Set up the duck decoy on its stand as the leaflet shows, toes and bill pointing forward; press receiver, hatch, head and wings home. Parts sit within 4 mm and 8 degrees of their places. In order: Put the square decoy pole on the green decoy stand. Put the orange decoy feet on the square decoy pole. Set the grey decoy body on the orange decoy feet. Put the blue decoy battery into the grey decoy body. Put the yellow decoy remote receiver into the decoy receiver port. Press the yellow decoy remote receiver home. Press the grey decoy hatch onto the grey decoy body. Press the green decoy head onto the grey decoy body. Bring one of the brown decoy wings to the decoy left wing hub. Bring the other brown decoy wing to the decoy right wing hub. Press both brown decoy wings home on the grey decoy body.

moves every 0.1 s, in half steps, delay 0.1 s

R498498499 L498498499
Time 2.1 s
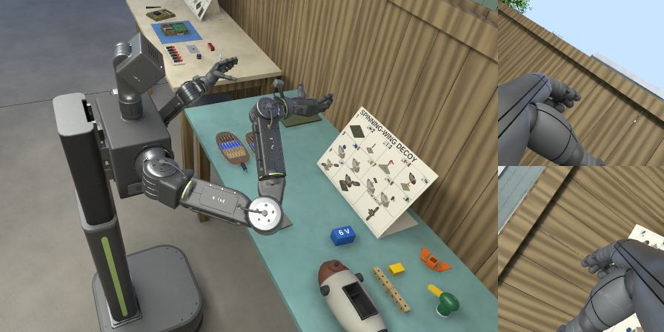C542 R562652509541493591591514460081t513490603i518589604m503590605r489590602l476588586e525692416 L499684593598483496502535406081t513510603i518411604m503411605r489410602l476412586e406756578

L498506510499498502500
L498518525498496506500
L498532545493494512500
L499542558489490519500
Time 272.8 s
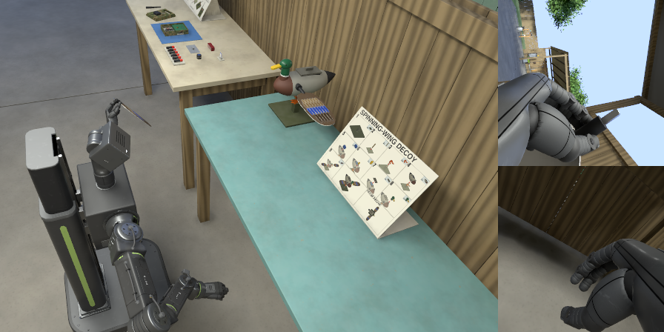C542 R496856453522596519595475519026t513520605i520558605m506558606r491534555l482533549e449776381 L360771652550425544566500425011t513474605i518451606m505451605r491464547l482465543e361847556

L498484488526502470500
L499484487526502470500
L500484485527504468500
L499482482527504468500t502481493m500505498
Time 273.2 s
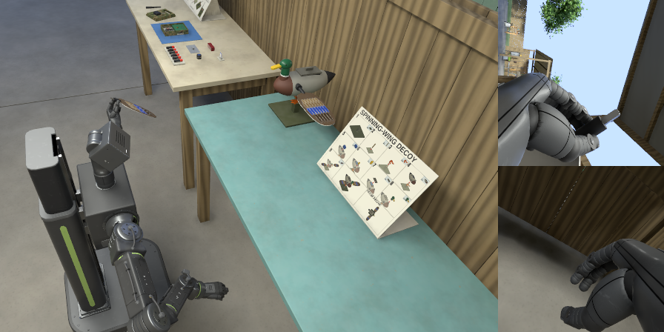C542 R496856453522596519595475519026t513520605i520558605m506558606r491534555l482533549e449776381 L359768649535411530565500424011t513474604i518451606m505451605r491464547l482465543e351844557

L501484478527504468500
L502486475527506468500
L509486469525508467500
L519486462524510469500
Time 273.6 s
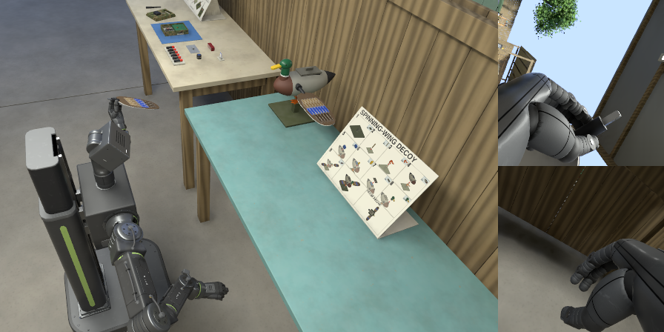C542 R496856453522596519595475519026t513520605i520558605m506558606r491534555l482533549e449776381 L359765645516402513563500422011t512474604i518451606m505451605r491464547l482465543e354845561

L537484455521512472500
L556482452517516477500
L568480453512516481500
L576478457509514489500
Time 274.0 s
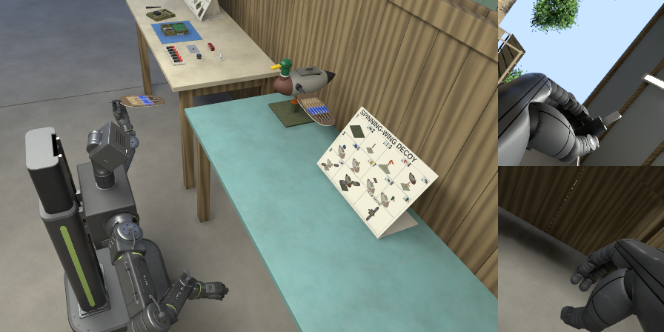C542 R496856453522596519595475519026t513520605i520558605m506558606r491534555l482533549e449776381 L366762636500400501556499417011t512474604i518451606m505451605r491464547l482465543e363847560

L580476461508512492500e532502507
L582478466504512495500e511498520
L583478469503512497500e497494532
L585480469503510499500e497492538
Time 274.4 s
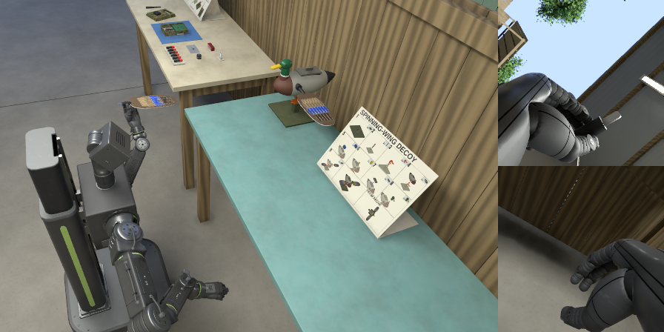C542 R496856453522596519595475519026t513520605i520558605m506558606r491534555l482533549e449776381 L383757629494400497548499412011t512474604i518451606m505451605r491464547l482465543e368847563

L584480471503510499500t501481493e516492533
L586482472502510501500e535496524
L585484474501510503500e550498515
L587484475501508503500e546494520
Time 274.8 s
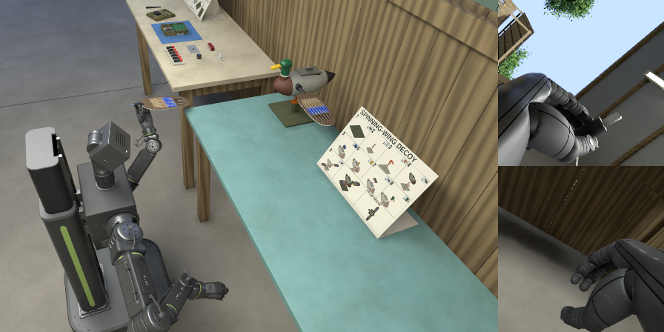C542 R496856453522596519595475519026t513520605i520558605m506558606r491534555l482533549e449776381 L396755624492400497543500410010t511474604i518452606m505450606r491464547l482465543e374846567

L587486475501508503500e541490526
L587488475501508503500t505481494i500514494e540488528
L587492475498508504500e544490519
R498498499 L588496477498508504500e551492509
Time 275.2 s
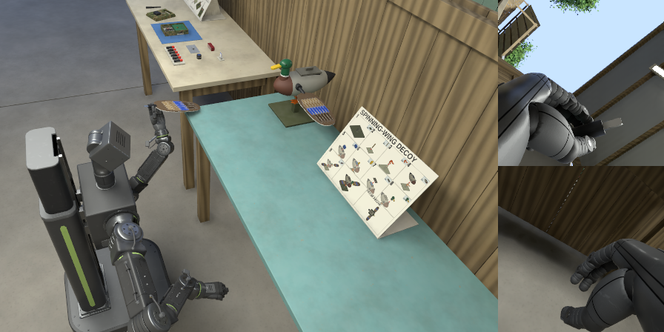C542 R496856453522596519595475519026t513520605i520558605m506558606r491534555l482533549e449776381 L412752619492400497538500408010t510474604i520452606m505450606r491464547l482465543e382844571

L583502479500508504500
L576510481500508504500t506480493i496512495e534492508
L562518483e518494508
L549524488501504503500
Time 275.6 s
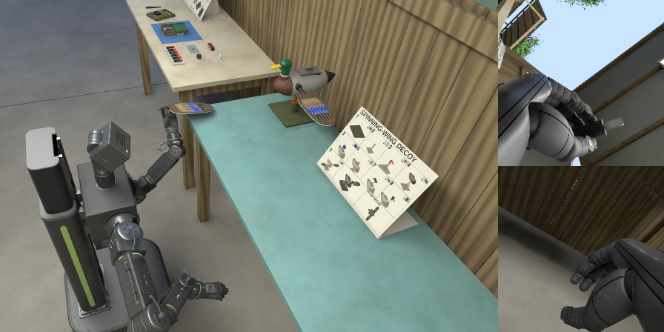C542 R496856453522596519595475519026t513520605i520558605m506558606r491534555l482533549e449776381 L427753616494400498534500406010t510474604i521453605m506450606r491464547l482465543e389843572

L531528494
L517528496499502502500t507481493
L505518498
L500508500
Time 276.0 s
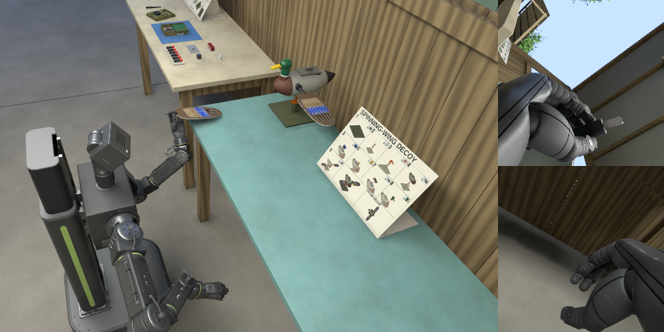C542 R496856453522596519595475519026t513520605i520558605m506558606r491534555l482533549e449776381 L433758614495400498532500405010t511474604i520453606m506450606r491464547l482465543e389843572

hold
hold
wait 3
Lt507481494i497514494m499507497
L496500500
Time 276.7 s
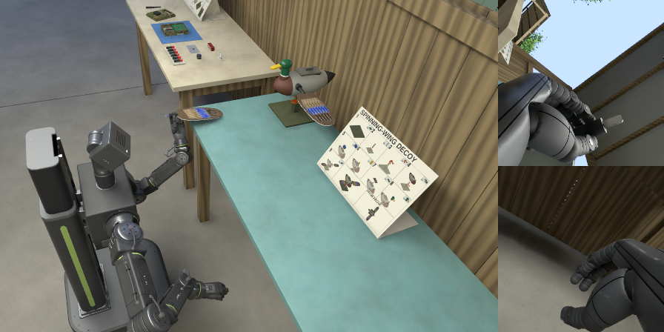C542 R496856453522596519595475519026t513520605i520558605m506558606r491534555l482533549e449776381 L433759614495400498532500405010t511474604i520452606m506450606r491464547l482465543e389843572

hold
hold
hold
L503506503
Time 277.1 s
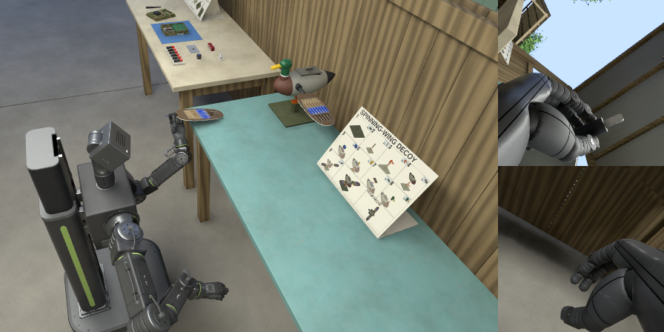C542 R496856453522596519595475519026t513520605i520558605m506558606r491534555l482533549e449776381 L433759614495400498532500405010t513475605i522453606m505451606r491464547l482465543e389843572

L507516503
L511524505499500502500t507480493
L515528506498500504500
L515530506
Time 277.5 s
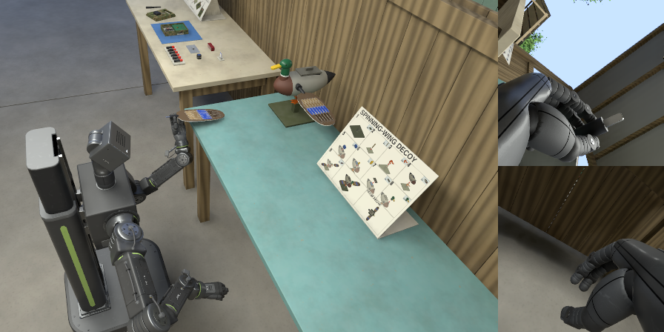C542 R496856453522596519595475519026t513520605i520558605m506558606r491534555l482533549e449776381 L434762615496400499532500405010t513475605i522453606m505451606r491464547l482465543e388843571

L515530506498500504500
L512528507
L512526507
L508524506499502502500
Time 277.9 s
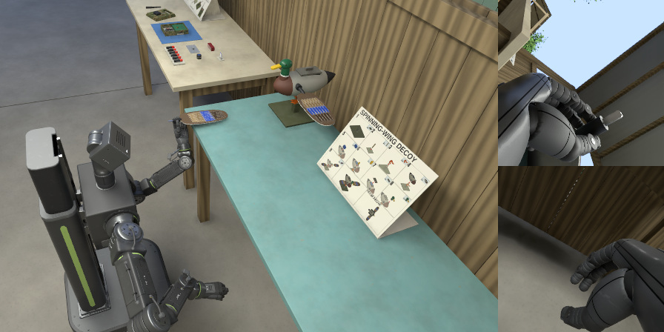C542 R496856453522596519595475519026t513520605i520558605m506558606r491534555l482533549e449776381 L437767616497400499532500405011t514475605i522453606m505450606r491464547l482465543e388843571

L506520502
L504512502
L502504501500500500500
hold
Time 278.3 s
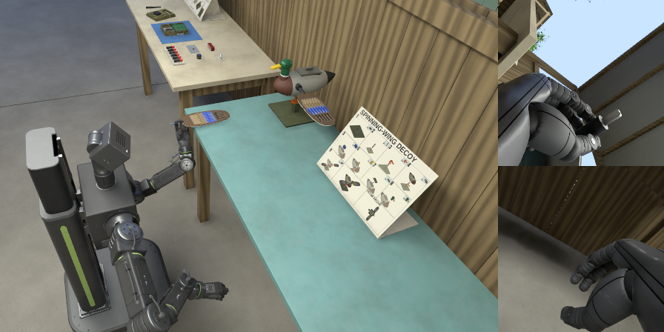C542 R496856453522596519595475519026t513520605i520558605m506558606r491534555l482533549e449776381 L439771617498400499532500405011t514475605i522453606m505450606r491464547l482465543e387844571

hold
L497500501t504485495i496511495m500505497
Lt501495499i498504499m500502499
L497502501t500501500i500499500m500499500
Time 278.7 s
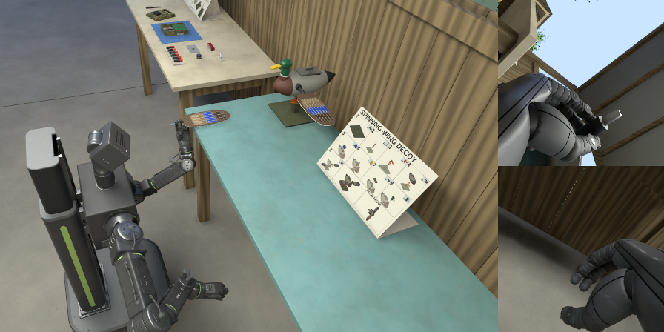C542 R496856453522596519595475519026t513520605i520558605m506558606r491534555l482533549e449776381 L439771617498400499532500405012t514475605i521453606m505450606r491464547l482465543e387843571

Lt500501500i501499500m500498500
Lt501501500i501498500m500498500
Lt501502500i500498500m500497500
Lt501505500i500493500m500493500r500501501l500500501
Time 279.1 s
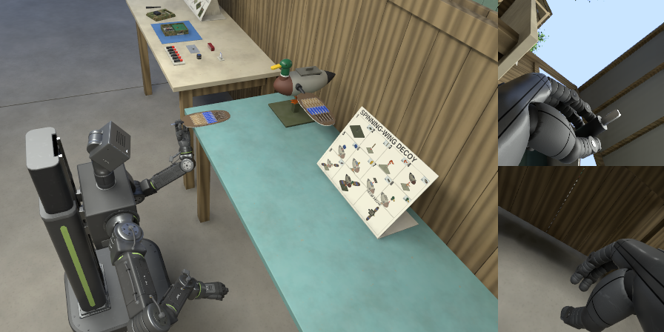C542 R496856453522596519595475519026t513520605i520558605m506558606r491534555l482533549e449776381 L439771617498400499532500405016t514477605i522450606m505448606r491464547l482465543e387844571

Lt499508499i499489499m500491499l500501503
Lt499504499r500500504
Lt499501500i499494500r500501503l501502504
Li499498500m500499500r500501506l500500503
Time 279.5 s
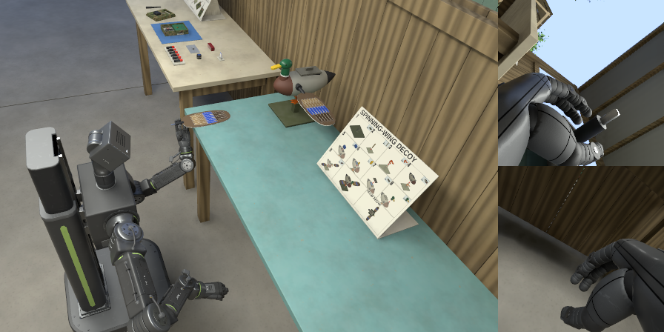C542 R496856453522596519595475519026t513520605i520558605m506558606r491534555l482533549e449776381 L439771617498400499532500405031t513483604i521440605m505439605r492465550l482466546e387844571

hold
Ll500500501
Lr500500502l500500501
hold
L498502499
L498504499l501500501
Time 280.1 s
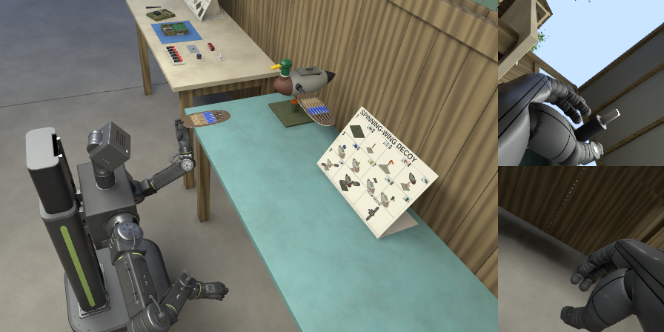C542 R496856453522596519595475519026t513520605i520558605m506558606r491534555l482533549e449776381 L439771617498400499532500405030t513482605i520439605m505439605r492466555l481466549e387844571

L497504501
hold
Ll500501501
hold
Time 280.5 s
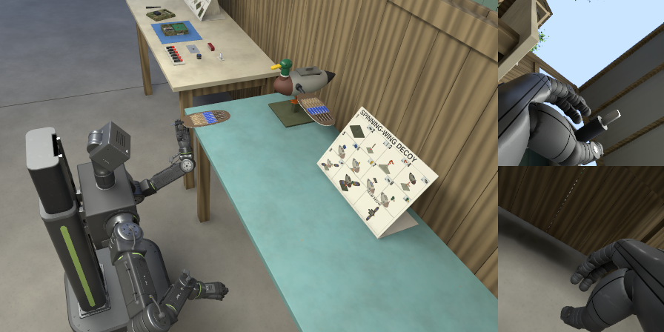C542 R496856453522596519595475519026t513520605i520558605m506558606r491534555l482533549e449776381 L439772617498400499532500405030t513482605i520439605m505439605r492466555l482467550e387844571

hold
L496510498
L493522497
L491530496
L491534496498500504500
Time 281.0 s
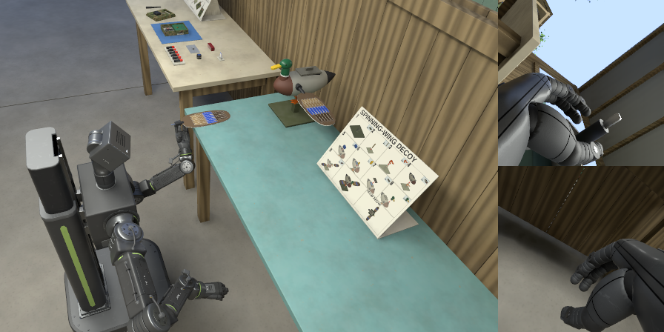C542 R496856453522596519595475519026t513520605i520558605m506558606r491534555l482533549e449776381 L438775616498400499532500405030t513482605i520439605m505439605r492466555l482467550e385844570

L494542484494498519500
L496548470489498536500
L500550459484498552500e413514455
L505548454486498562500e402506464
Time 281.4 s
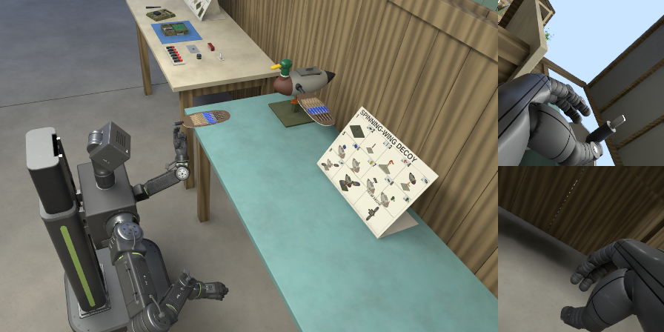C542 R496856453522596519595475519026t513520605i520558605m506558606r491534555l482533549e449776381 L438783612517402506533500405030t513482605i520439605m505439605r492466555l482467550e374847564

L511544455490500568500e402498470
L517540455498502569500e410492472
L522536455505504570500e419488476
L527536453509504569500e426486479
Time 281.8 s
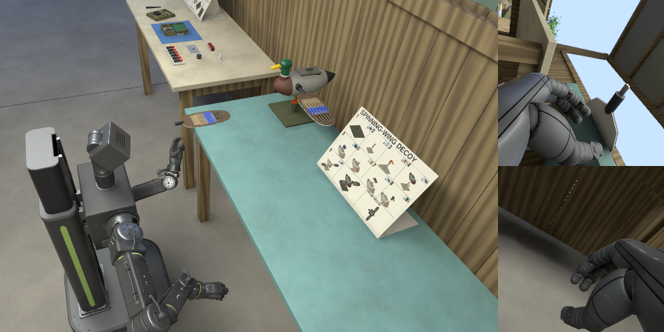C542 R496856453522596519595475519026t513520605i520558605m506558606r491534555l482533549e449776381 L443791604557418509530510405030t513482605i520439605m505439605r492466555l482467550e358846559

L530536452514508569500
L533538449519510567500
L536540448524514565500
L537544444527518564500
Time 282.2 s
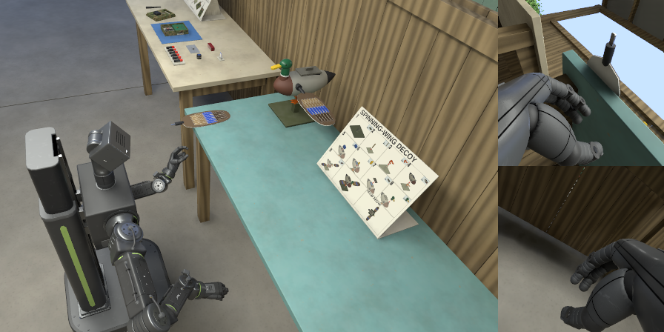C542 R496856453522596519595475519026t513520605i520558605m506558606r491534555l482533549e449776381 L450799594586449498516530406030t513482605i520439605m505439605r492466555l482467550e347843556

L536546442530520561500
L533550440533522560500
L529554438536526557500
L526556435540528554500
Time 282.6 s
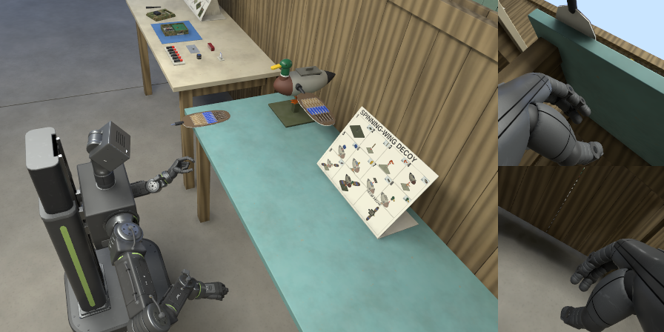C542 R496856453522596519595475519026t513520605i520558605m506558606r491534555l482533549e449776381 L457809582597487480489549414030t513482605i520439605m505439605r492466555l482467550e342841555

L522558435541532551500
L517558435542534549500
L512560438543536547500
L507560438544536543500
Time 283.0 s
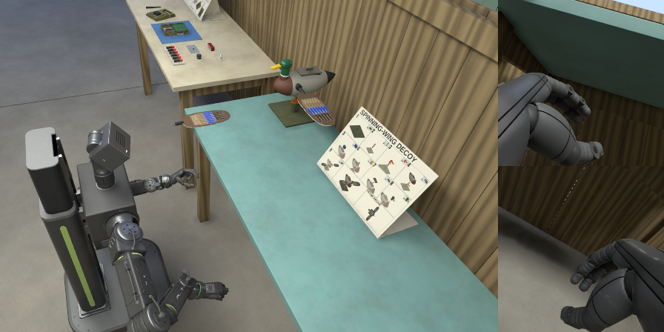C542 R496856453522596519595475519026t513520605i520558605m506558606r491534555l482533549e449776381 L460821569589524462456561434030t513482605i520439605m505439605r492466555l482467550e339839558

L500560439546538540500
L494560443545540537500
L486560446546544535500
L483560449547544533500
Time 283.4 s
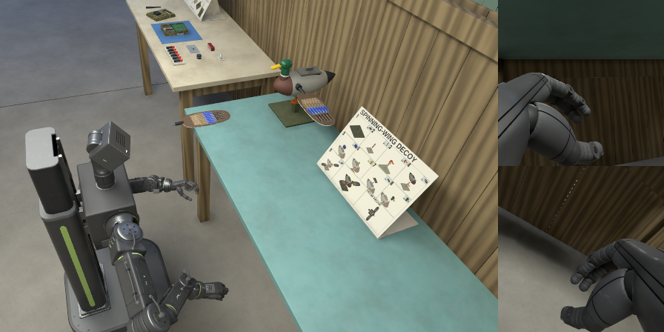C542 R496856453522596519595475519026t513520605i520558605m506558606r491534555l482533549e449776381 L459835557566559454426560471030t513482605i520439605m505439605r492466555l482467550e339836570

L477558453546546531500e518468589
L472556459545548528500e523466588
L465556465545550526500
L461554470543552525500
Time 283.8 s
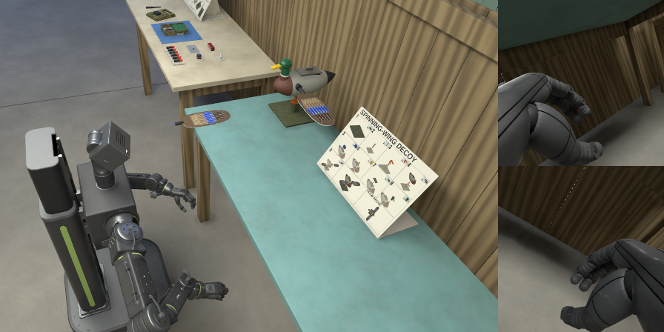C542 R496856453522596519595475519026t513520605i520558605m506558606r491534555l482533549e449776381 L453845550544579457414551506030t513482605i520439605m505439605r492466555l482467550e342830585

L455550474543552525500
L450548478542554523500
L444546484539556521500
L439544489537558520500
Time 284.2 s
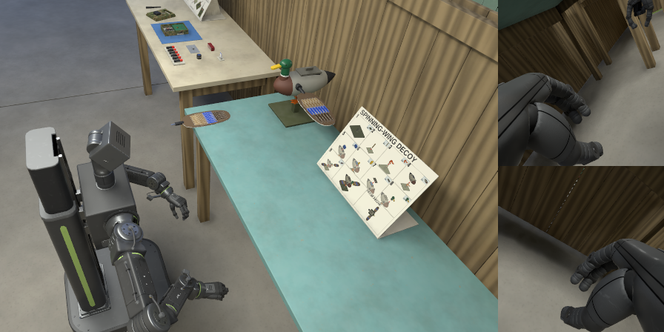C542 R496856453522596519595475519026t513520605i520558605m506558606r491534555l482533549e449776381 L444855545519593470417531546030t513482605i520439605m505439605r492466555l482467550e348823598

L434540495534558521500
L433534499531558520500
L434528502525554517500
L440522502520548515500
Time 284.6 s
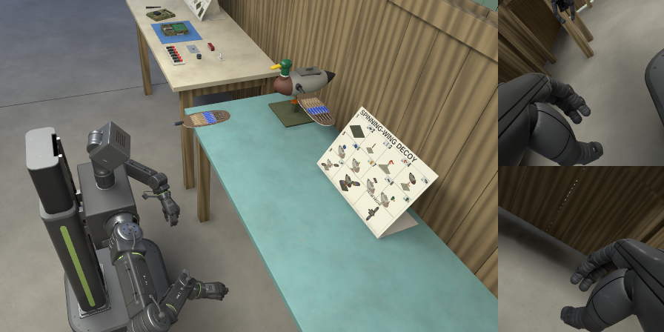C542 R496856453522596519595475519026t513520605i520558605m506558606r491534555l482533549e449776381 L431862545499599486436510577030t513482605i520439605m505439605r492466555l482467550e353817605

L449516502514538513500
L460512502510530511500
L477506503506518507500
hold
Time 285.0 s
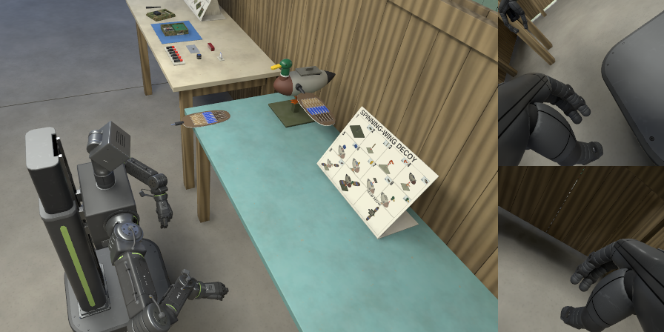C542 R496856453522596519595475519026t513520605i520558605m506558606r491534555l482533549e449776381 L423865545491599494453501588030t513482605i520439605m505439605r492466555l482467550e355816607

hold
hold
L500500500
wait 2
L501500498
hold
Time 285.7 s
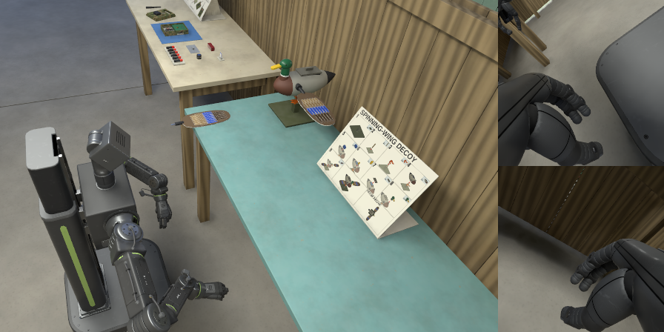C542 R496856453522596519595475519026t513520605i520558605m506558606r491534555l482533549e449776381 L423865545490599495454500589030t513482605i520439605m505439605r492466555l482467550e356816607

hold
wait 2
R500496500 L500496500
R500490500e500490500 L500490500e498496495
R498482499e502482501 L500482500e498488495
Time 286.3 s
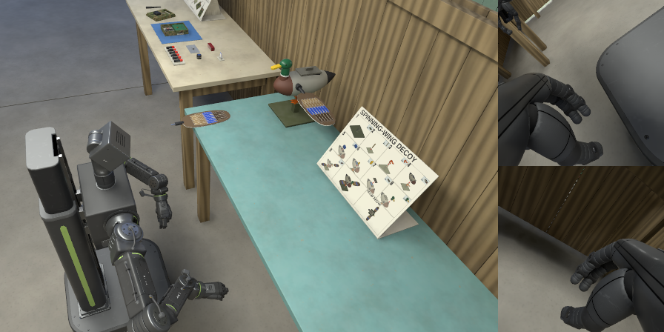C542 R496856453522596519595475519026t513520605i520558605m506558606r491534555l482533549e449776381 L423865545490599495454500589030t513482605i520439605m505439605r492466555l482467550e356816607

R498474499e502472501 L498474499e499476497
R498466499e502466501 L498468499e500468500
R499458502e500460500 L497460501e500460500
R499452502e498456499 L499452502e500456500
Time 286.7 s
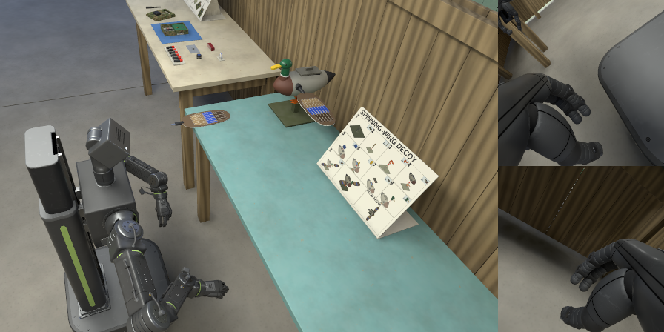C542 R496851453521596519595475519026t513520605i520558605m506558606r491534555l482533549e449770381 L423860545490599495454500589030t513482605i520439605m505439605r492466555l482467550e355811607

R500444500e494452498 L500446500e502452501
R498442499e493448497 L500442500e504450502
R498446499e496450498 L498448499e502450501
R497450501e498452499 L498450499e500452500
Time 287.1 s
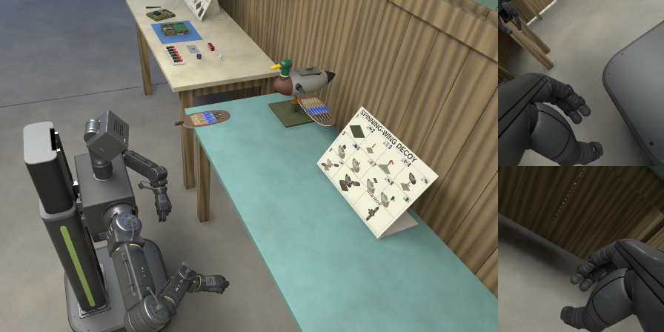C542 R496841453522596519595475519026t513520605i520558605m506558606r491534555l482533549e448761381 L423850545490599495454500589030t513482605i520439605m505439605r492466555l482467550e356802607

R499452502e500454500 L498452499e500452500
R500452500e500452500 L500452500e500452500
R498450499e500450500 L499452502e500452500
R498448499e498450499 L500450500e500452500
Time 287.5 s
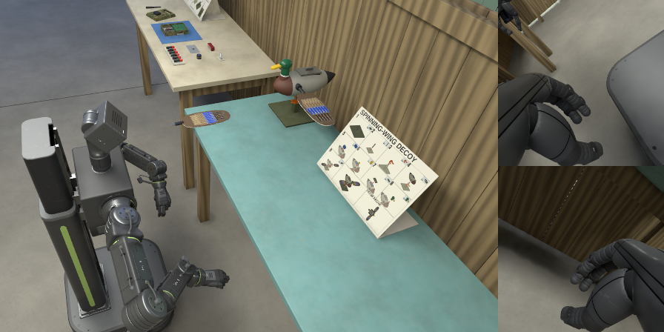C542 R496832453522596519595475519026t513520605i520558605m506558606r491534555l482533549e448752381 L423841545490599495454500589030t513482605i520439605m505439605r492466555l482467550e356793607

R497452501e502452501 L498452499e500452500
R500450500e500452500 L498450499e500452500
R500452500e500454500 L498452499e500452500
R498452499e500452500 L497452501e500452500
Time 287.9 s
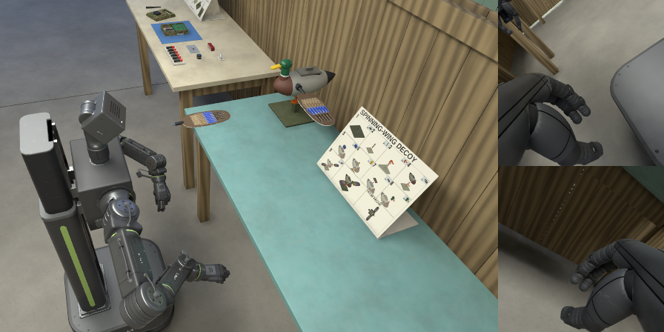C542 R496823453522596519595475519026t513520605i520558605m506558606r491534555l482533549e448743380 L423832545490599495454500589030t513482605i520439605m505439605r492466555l482467550e356784607

R497452501e502454501 L497454501e500454500
R497454501e500456500 L500454500e500456500
R500452500e500456500 L500454500e503454499
R500452500e500452500 L500454500e501452498
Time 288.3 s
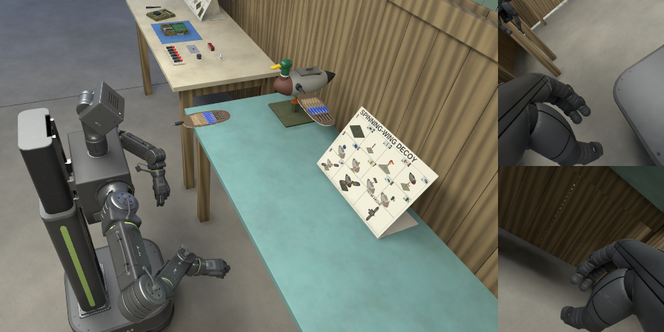C542 R496815453522596519595475519026t513520605i520558605m506558606r491534555l482533549e448735380 L423824545490599495454500589030t513482605i520439605m505439605r492466555l482467550e356776607

R498448499e500450500 L498450499e500450500
R498448499e500450500 L498448499e500450500
R498450499e500450500 L498450499e500450500
R500452500e502452501 L497452501e500450500
